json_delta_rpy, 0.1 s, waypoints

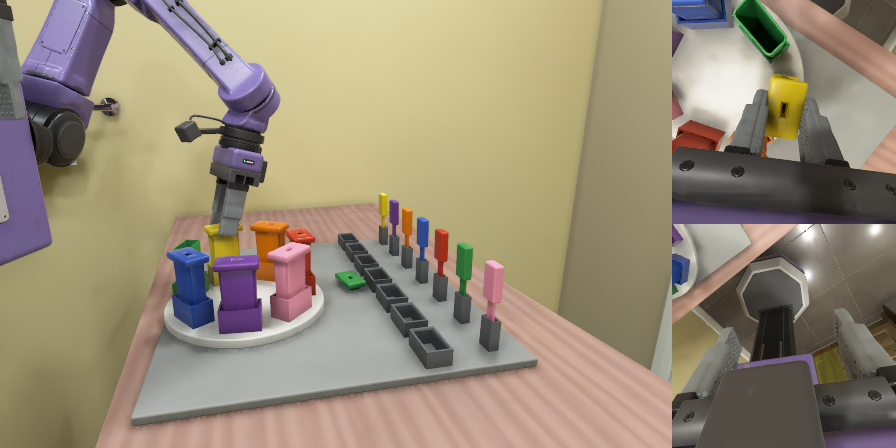R 335 -130 1177, 0 0 -100, 0 -100 0, 94. L 374 236 991, -21 -18 -96, -65 76 0, 32. Base. Camera 646 -385 1174, -14 95 -27, 99 14 -1

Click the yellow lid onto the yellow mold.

{"right": {"position": {"x": -0.2, "y": 0.0, "z": -0.1}}, "left": {"position": {"x": -2.4, "y": -0.8, "z": -19.0}, "rotation": {"roll": 0.1, "pitch": -0.2, "yaw": 0.1}, "grip": 0.22}, "base": {"forward": 0.1, "left": 0.0, "turn_left": 0.0}}
